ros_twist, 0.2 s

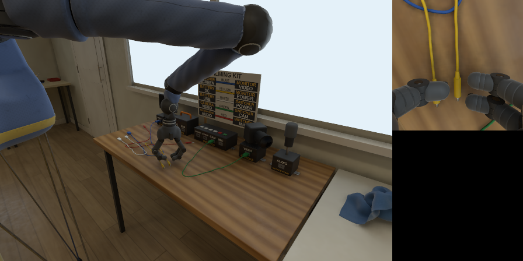R 523 -341 25, -5 5 -100, 70 -71 -7, 20, tips 0 -21 158, 15 21 160, -15 21 160. Base. Camera -228 -840 540, 84 39 -38, 42 -91 -1

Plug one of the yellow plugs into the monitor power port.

twist: {linear: {x: 0.003, y: -0.002, z: -0.065}, angular: {x: 0.03, y: 0.02, z: -0.01}}
gripper: {position: 0.015}
thumb: {thumb_x: 0.000, thumb_y: 0.000, thumb_z: 0.000}
index: {index_x: 0.000, index_y: -0.002, index_z: 0.001}
middle: {middle_x: 0.000, middle_y: -0.002, middle_z: 0.001}
cmd_vel: {linear: {x: 0.000, y: 0.000}, angular: {z: 0.00}}
